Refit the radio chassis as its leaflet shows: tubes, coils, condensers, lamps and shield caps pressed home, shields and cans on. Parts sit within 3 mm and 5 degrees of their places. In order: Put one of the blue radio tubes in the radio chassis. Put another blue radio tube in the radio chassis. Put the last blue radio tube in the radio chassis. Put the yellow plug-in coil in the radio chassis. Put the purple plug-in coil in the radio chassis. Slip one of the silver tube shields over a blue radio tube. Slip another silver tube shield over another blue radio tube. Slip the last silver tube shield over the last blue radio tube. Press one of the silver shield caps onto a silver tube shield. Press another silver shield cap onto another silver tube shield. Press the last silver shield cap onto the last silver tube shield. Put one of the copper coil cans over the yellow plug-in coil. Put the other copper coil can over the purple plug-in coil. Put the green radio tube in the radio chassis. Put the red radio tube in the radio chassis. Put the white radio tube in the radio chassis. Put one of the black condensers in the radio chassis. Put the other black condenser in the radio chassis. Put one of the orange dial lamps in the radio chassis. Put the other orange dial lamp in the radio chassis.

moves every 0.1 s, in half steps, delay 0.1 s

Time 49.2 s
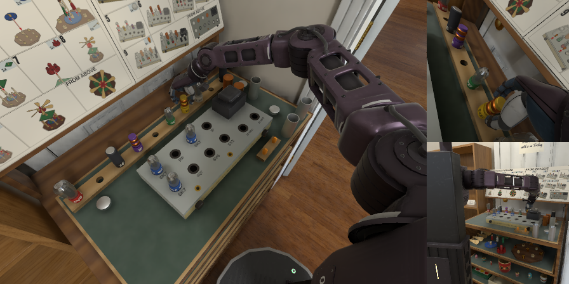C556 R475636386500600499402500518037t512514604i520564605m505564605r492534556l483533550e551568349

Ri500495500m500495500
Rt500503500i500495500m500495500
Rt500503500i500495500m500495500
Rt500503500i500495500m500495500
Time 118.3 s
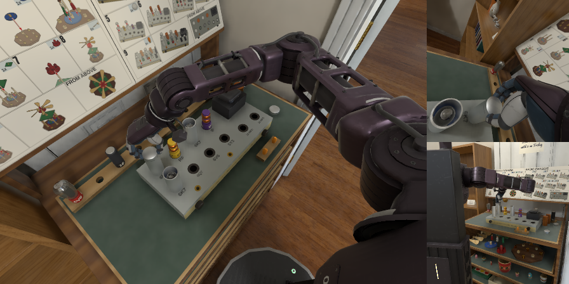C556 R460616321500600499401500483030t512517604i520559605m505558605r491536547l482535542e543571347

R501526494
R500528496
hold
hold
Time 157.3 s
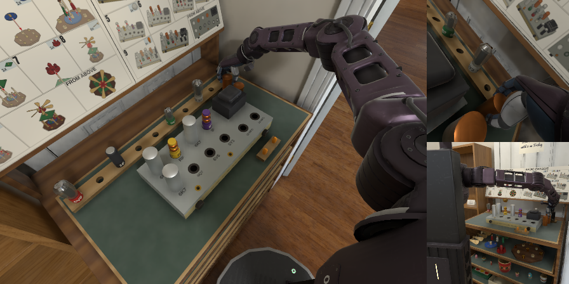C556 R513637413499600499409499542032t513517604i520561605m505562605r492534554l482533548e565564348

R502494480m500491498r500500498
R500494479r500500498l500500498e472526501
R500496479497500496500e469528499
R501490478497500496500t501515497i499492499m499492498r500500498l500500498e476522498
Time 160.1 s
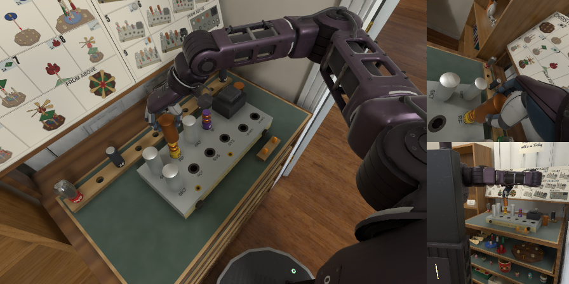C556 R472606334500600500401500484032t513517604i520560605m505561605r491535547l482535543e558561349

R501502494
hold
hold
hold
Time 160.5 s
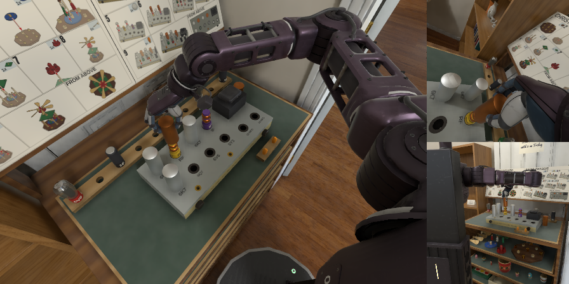C556 R472606334500600500401500483032t512516604i520560605m505561605r491536547l482535543e558560349

R499504493
hold
R499504493
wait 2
R500506491501500503500
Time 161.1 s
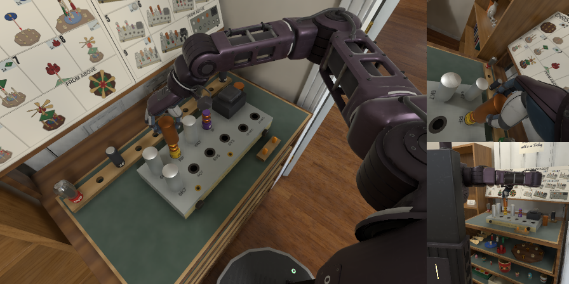C556 R472607334500600500401500483032t512516604i520560605m505561605r491536547l482535543e558561349

R501508489499500506500
hold
R501508494
R499516493
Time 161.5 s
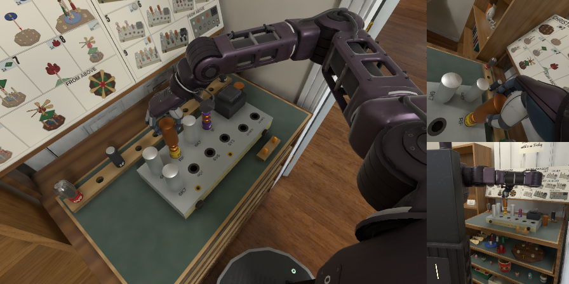C556 R472608333497600499401497484032t512516604i520560605m505561605r491536547l482535543e559561349

R499528493500498500500
R500542491
R500552491
R500558491
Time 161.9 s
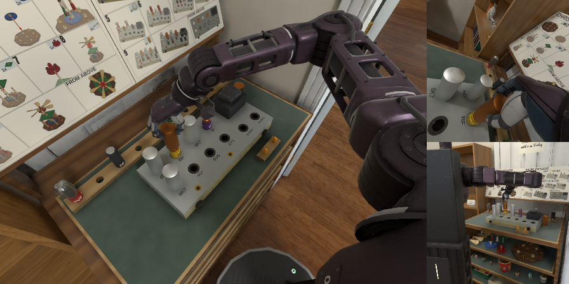C556 R472615333496600499402496483032t512516604i520560605m505561605r491536547l482535543e559562349

R501558489
R501548489
R503536490
R502520492
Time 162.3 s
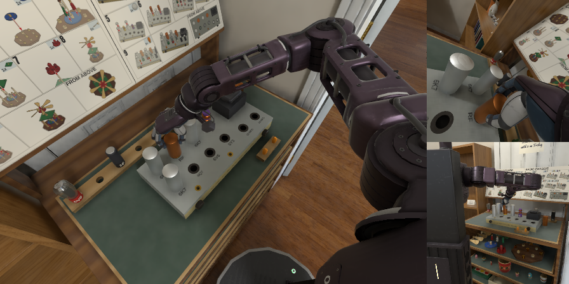C556 R472624333496600499402496483032t512516604i520560605m505561605r491536547l482535543e558565349

R500508491
Re511492501
hold
hold
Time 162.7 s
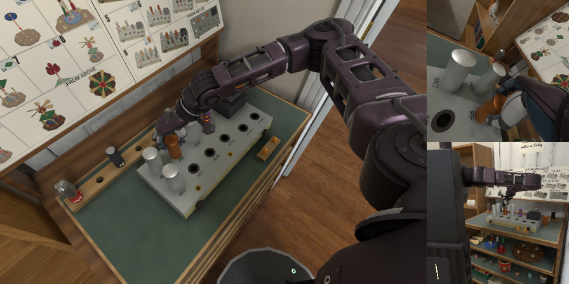C556 R472625333496600499402496483032t511516604i520560605m505561605r491536547l482535543e557564349

hold
Rt501508499i500496499m500496499
R500504491t499500500i500499500m500499500
Rt500498500i500502500m500502500
Rt500496500i500505500m500504500
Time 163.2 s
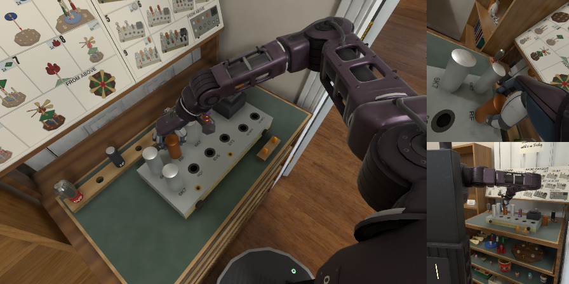C556 R472625333496600499402496483034t511515604i520560606m505562605r491536547l482535543e557564349

Rt501492500i500511500m500510500r500500501l500500501
Ri500509500m500508500r500500503l500499504
Rt501496500r500499503
Rt501500500m500501500r500498505l500499502
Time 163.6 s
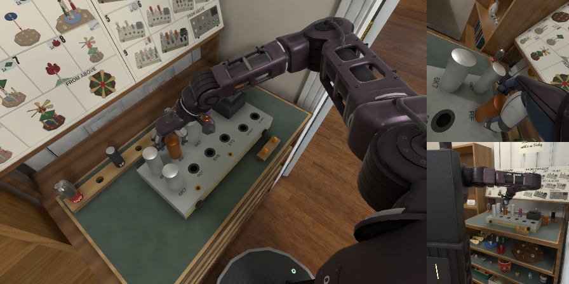C556 R472625333496600499402496483050t512508605i520570606m505570605r491536549l482534545e557564349

R501504489r500499503l501498503
Rr500500503l501499503
R500494491r500500502
R500472491
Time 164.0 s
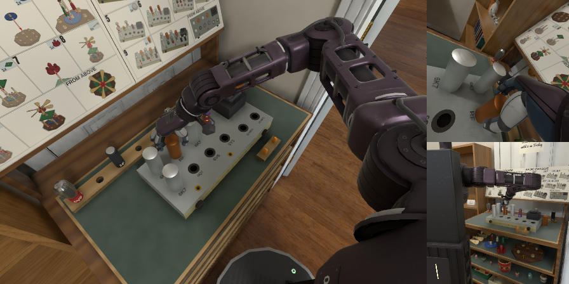C556 R472625333496600499402496483050t513508604i520571605m505571605r492535553l482532549e557564349

R505448503501502498500r500500501l500500501
R515432522501506498500r500500501
R530434546499512497500
R546452566499516497500r500499501
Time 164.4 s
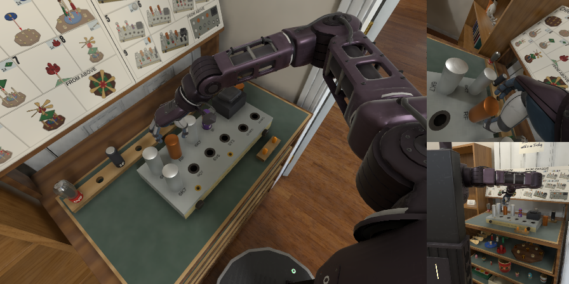C556 R474614337496600500401496486050t513508604i520571605m505571605r492534555l482532550e563561349

R559476580499520497500
R563492585499522497500
R566504584499524497500
R566510584501524498500
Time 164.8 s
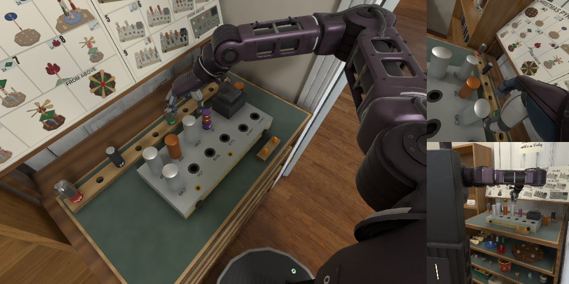C556 R486609355497600499400497501050t513508604i520571605m505571605r492534556l482532550e576557346

R567516582501526498500e546496487
R568518583499526497500e538502489
R569520581499526497500
R568522581499526497500
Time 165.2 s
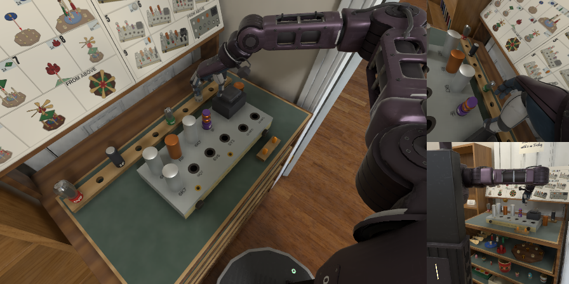C556 R500612373498600499402498519050t513508604i520571605m505571605r492534556l482532550e586556343

R567528578500526496500
R565532577500524496500
R560538569499520497500
R554544559501516498500
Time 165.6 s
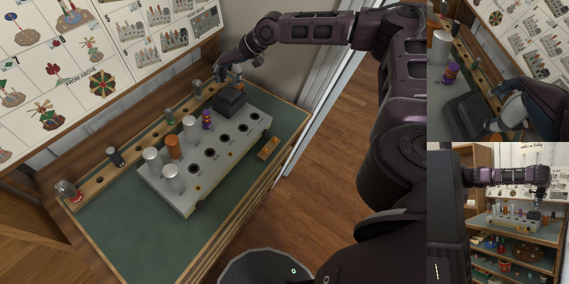C556 R515617391499600499407500535050t513508604i520571605m505571605r492534556l482532550e588556342

R541544541501512498500
R527538522501508498500
R513524505
R505510496499502497500
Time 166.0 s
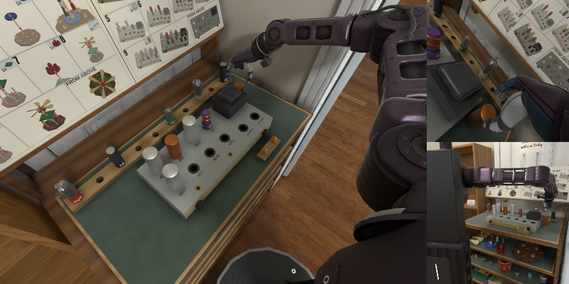C556 R523626401499600499409499542050t513508604i520571605m505571605r492534556l482532550e587557343

R500502488
hold
hold
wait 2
R495500488
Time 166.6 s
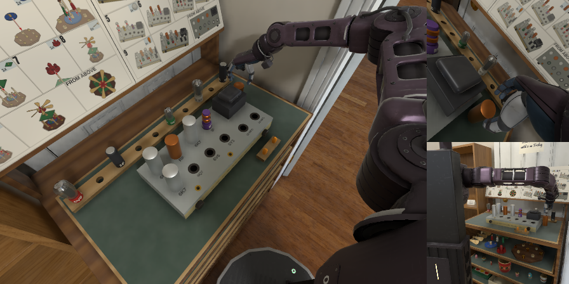C556 R524627401500600499409500542050t513508604i520571605m505571605r492534556l482532550e586557343

hold
hold
hold
R496524486
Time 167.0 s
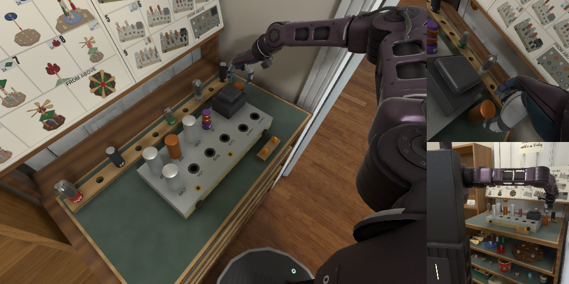C556 R523627402500600499409500542050t513508604i520571605m505571605r492534556l482532550e586557343

R499546486501500498500
R500552488502498496500
R502538488
R499520486
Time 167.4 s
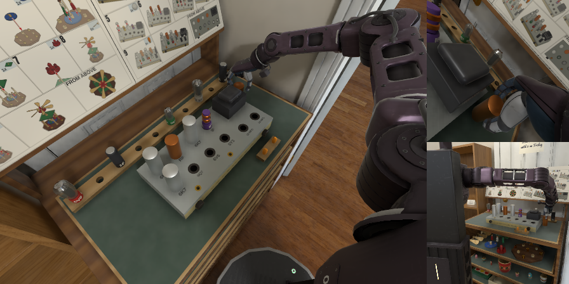C556 R523636402499600499409500542050t513508604i520571605m505571605r492534556l482532550e582559344

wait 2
R501496485
hold
R501498485t500505500i500495500m500495500
hold
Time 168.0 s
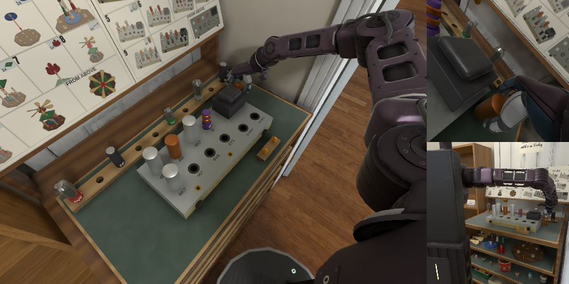C556 R523637402499600499409499542048t513509605i520570606m505570605r492534556l482532550e582560345

Rt500505500i500495500m500495500
R501498487t500504500i500495500m500495500
Rt500504500i500495500m500495500
Rt500504500i500494500m500495500
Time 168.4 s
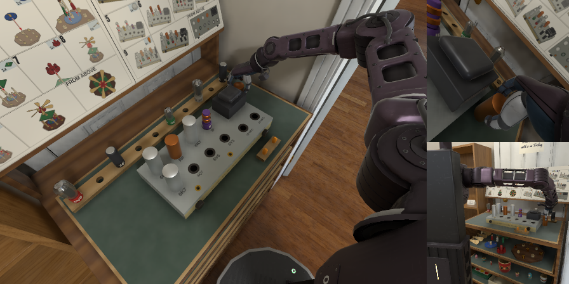C556 R523637402499600499409499542036t513515605i520563606m505563605r492534556l482532550e582560345

Rt500501500i500494500m500495500
Ri500499500m500499500
Rt500507499i499497499m500498499r500500499
Rt501514497i499495498m500496498r500500497l500501498
Rt501517496i499493498m500493497l501500498
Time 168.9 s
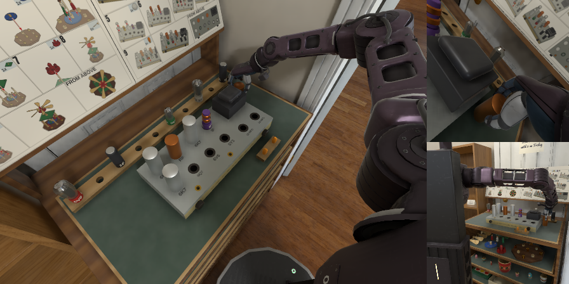C556 R523637402499600499409499542033t513515605i520561605m505561605r492534555l482532550e582560345

Rt501515497m500493498r500500497l501500498
Rt501515497i499491498m500492498l501500498
R501498485r500500498
Rr500500498l500500498
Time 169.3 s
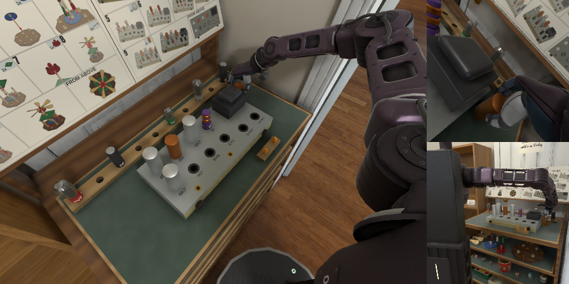C556 R523638402499600499409499542031t513517604i520561605m505560605r492533552l483533547e582560345

hold
R501490487m500493498r500500498l500500498
R502476488
R501454487500500496500
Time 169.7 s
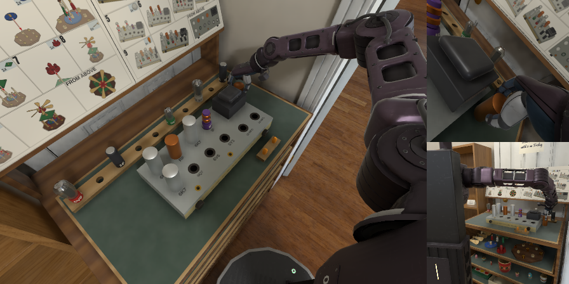C556 R523637402499600499409499542031t513517604i520560605m505560605r492533550l482533545e582559344

R500434484499502497500i499492499r500501498l500501499
R495416484
R491406484
R479400477e499502502
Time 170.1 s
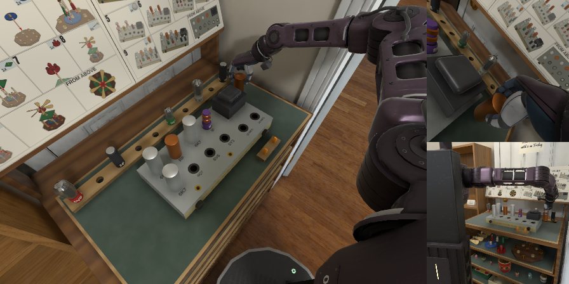C556 R523622401500600500410500543031t513517604i520560606m505560605r492534548l482534543e588556342

R465408465e493508505
R453422449r500501499l500501499
R445442429
R443466412
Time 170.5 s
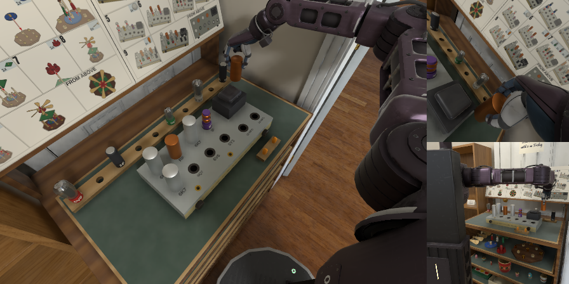C556 R516604395500600500410500543031t513517604i520560606m505560605r492535547l482534543e590555341

R444482403
R445498401
R445510401
R445518408
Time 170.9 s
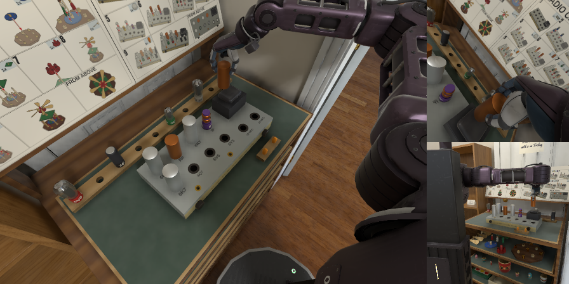C556 R505601376500600500410500543031t513517604i520560606m505560605r492535547l482535542e588554342

R450524420
R459526434
R468524450
R481516469
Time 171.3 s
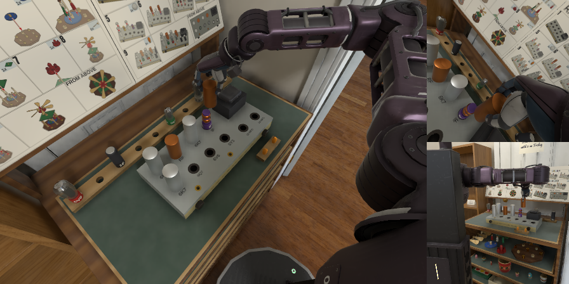C556 R496605363500600500410500543031t513517604i520560606m505560605r492535547l482535542e582556344

R492508482
hold
hold
hold
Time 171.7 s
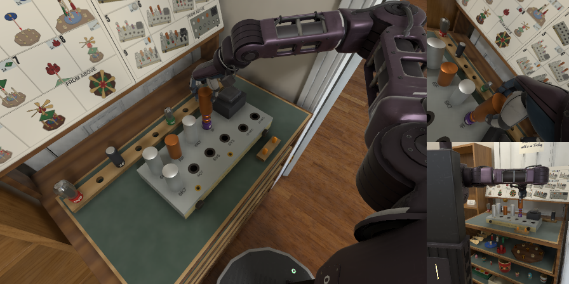C556 R495607360500600499410500543031t513517604i520560606m505560605r492535547l482535542e582556345

hold
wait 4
R498506492500500500500
R499510493499500502500
R499518493
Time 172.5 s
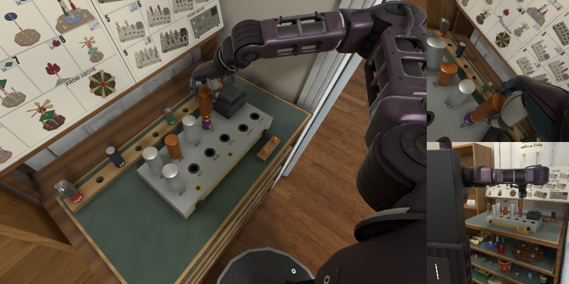C556 R495607360499600499410499543031t513517604i520560606m505560605r492535547l482535542e582556344

R499528493
R498544492
R498554492
R499560490
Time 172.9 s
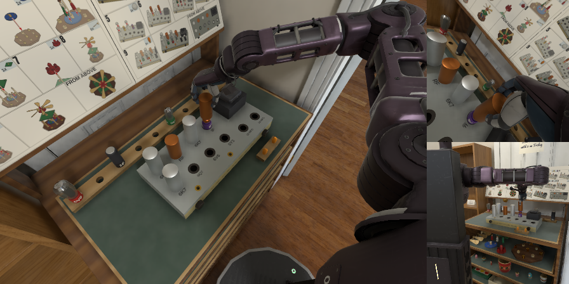C556 R495615360498600499410499543031t513517604i520560606m505560605r492535547l482535542e581556345

R500558491
R500550491
R500538491
R499522490
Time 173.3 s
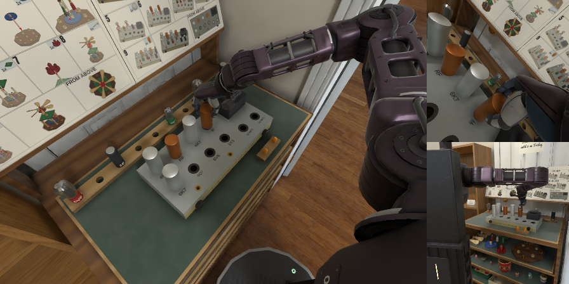C556 R495624360498600499410499543031t513517604i520561606m505560605r492535547l482535542e579558345

hold
hold
Rt500511498i499494499m500495499r499501500
Rt500504500i500498500m500498500r500501500
R498506492t500499500i500501500m500501500r500499500
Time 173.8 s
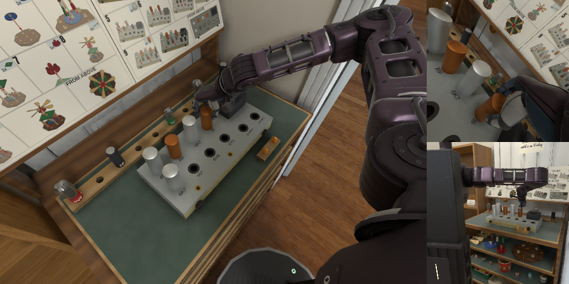C556 R495625360498600499410499543032t513516604i520561606m505561605r492536547l482535542e579558346

Rt500497500i500503500m500503500r500499500
Rt500495500i500505500m500505500
Rt501493500i500508500m500508500r500500503l501498502
Rt500496500i500506500m500506500r500499503l500499504
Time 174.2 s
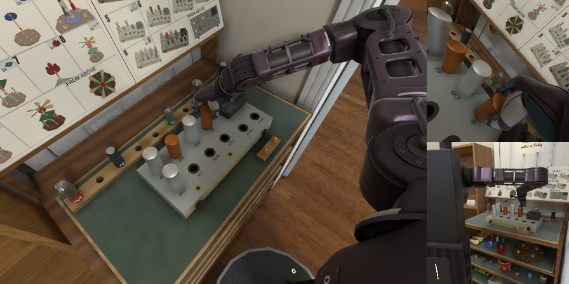C556 R495625360498600499410499543040t512512605i520565606m505565606r492535547l482535543e579558346

Rr500499506l500499503
Rl500499505
Rr500500502
R500502491r500500502
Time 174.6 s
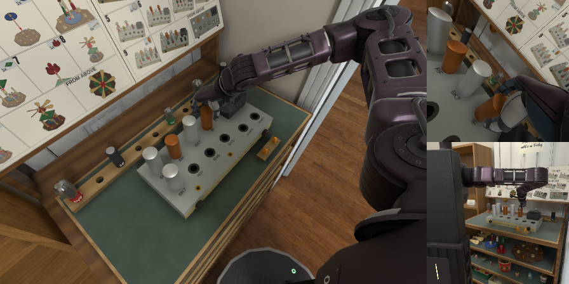C556 R495625360498600499410499543048t512509604i520570606m505570605r492534553l482533548e579558346

R499488493
R497470494500498500500r500500502
R481454497500494500500
R463448505499492497500l500500501
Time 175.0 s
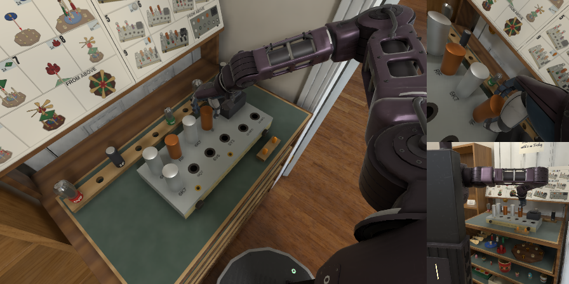C556 R495621360498600499410498543048t512509604i520570606m505570605r492533555l482532549e579557345

R437466515499486497500
R415492522499480497500i500499500
R405516523501476498500
R408532522501476498500
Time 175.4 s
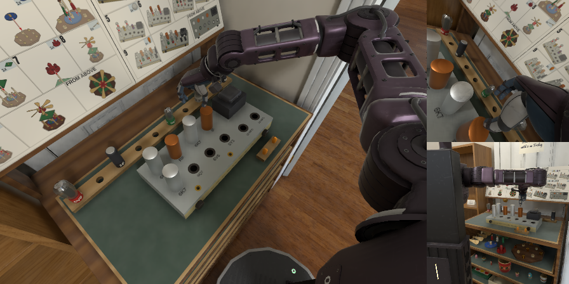C556 R481615365499600499405500533048t512509604i520569606m505570605r492534555l482532550e566561348

R421540518501480498500e416520504
R437542515503484499500e426522498
R456532510502490501500e445518497
R471528502500494500500e462520495
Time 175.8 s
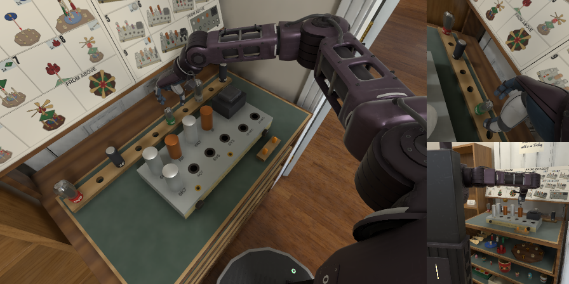C556 R466622371501600499402501519048t512509604i520569606m505570605r492534555l482532550e550565348

R485514499
hold
hold
hold
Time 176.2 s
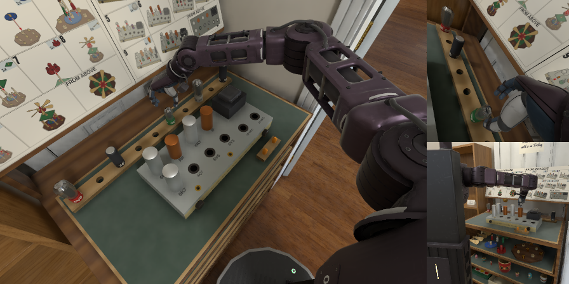C556 R463625372500600499402500518048t512509604i520569606m505570605r492534555l482532550e547566348

hold
hold
R504500493
hold
R505500491
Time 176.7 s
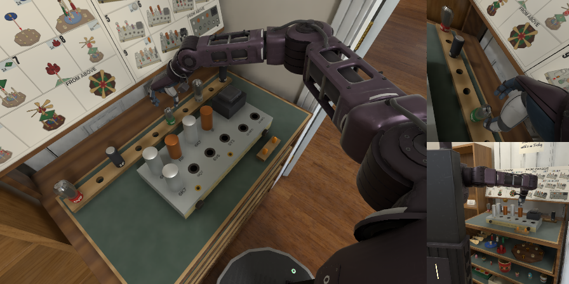C556 R463625372500600499402500518048t512509604i520569606m505570605r492534555l482532550e548566348

R503500490
hold
hold
R501528489
R501552489
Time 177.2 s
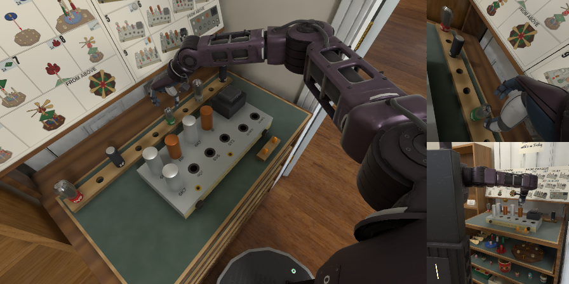C556 R463625372500600499402500518048t512509604i520569606m505570605r492534555l482532550e548566348

R503560490
R503548490
R504528489
hold
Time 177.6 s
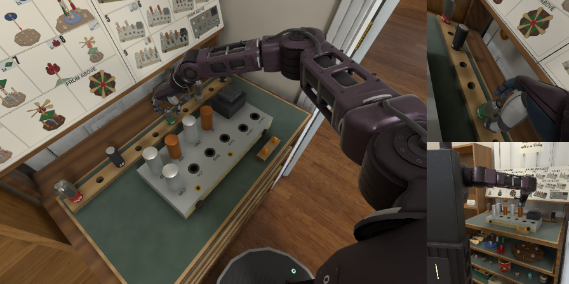C556 R463636372500600499402500518048t512509604i520569606m505570605r492534555l482532550e546570347

hold
hold
Rt500505500i500495500m500495500
hold
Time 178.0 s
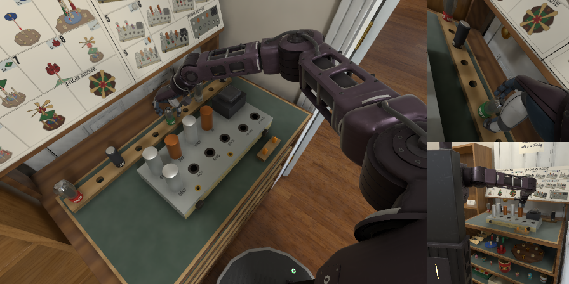C556 R463636372500600499402500518046t512510604i520568606m505568606r492534555l482532550e546570347

R501500489t500505500i500494500m500495500
Rt500504500i500494500m500495500
Rt500504500i500494500m501495500
Rt500504500i500493500m501495500
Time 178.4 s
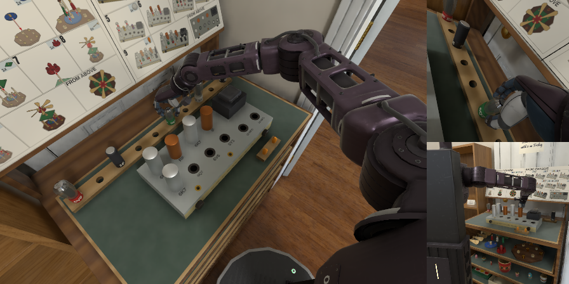C556 R463636372500600499402500518032t513516605i520560606m505561606r492534555l482532550e546570347

Rt500504500i500493500m500494500
Rt500504500i500493500m500494500
Rt500505500m500494500
Rt500499500i500498499m500494500
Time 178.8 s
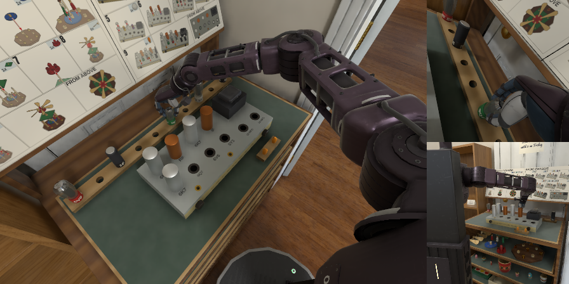C556 R463636372500600499402500518024t513518605i521554606m506555606r492534555l482532550e546570347

Rt501508498i499493498m500497498
Rt502522494i498488496m499492496r500500498l501501498
Rt503534487i497483494m499487493
Rt504535486i497482493m499485493r500500497l501500498
